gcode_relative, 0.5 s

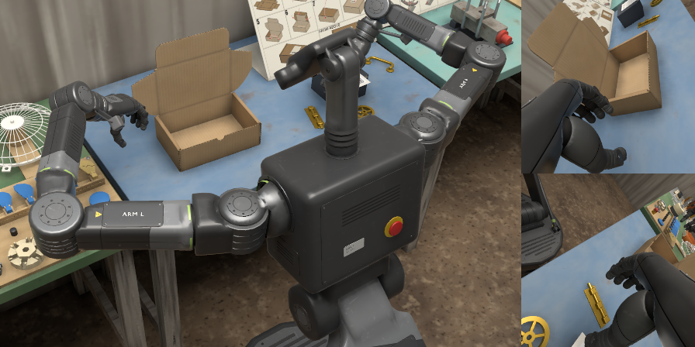R 442 -344 111, 11 7 -99, -32 95 3, 80, tips 15 -1 124, 21 94 126, 4 94 125, -12 95 121, -28 94 107. L 512 242 153, 7 -17 -98, -35 92 -18, 50, tips 15 -14 124, 21 -79 125, 4 -80 126, -12 -79 122, -27 -82 109. Base. Camera -655 684 1211, 59 -41 -69, -55 -84 3

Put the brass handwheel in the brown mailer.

T1 G91 G1 X-28.8 Y-68.5 Z-27.7 A-0.3 B1.3 C6.4 S79.9
T2 G91 G1 X0.0 Y-0.7 Z0.1 A0.0 B0.0 C0.0 S50.2
